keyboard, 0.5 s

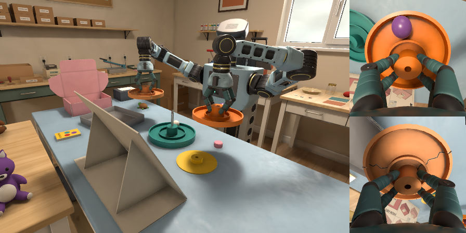R -147 241 1022, 2 98 -20, 99 0 12, 31, tips 19 -23 130, 19 25 131, -19 23 131, -19 -25 131. L 165 237 697, 1 100 -1, 80 -1 -60, 31, tips 19 24 130, 19 -23 130, -19 -21 130, -19 22 131. Base. Camera 438, 1 37 93, 100 -2 0

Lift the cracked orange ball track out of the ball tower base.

R> a39 f23 w46 x15 L> a89 r12 w79 e3 x14
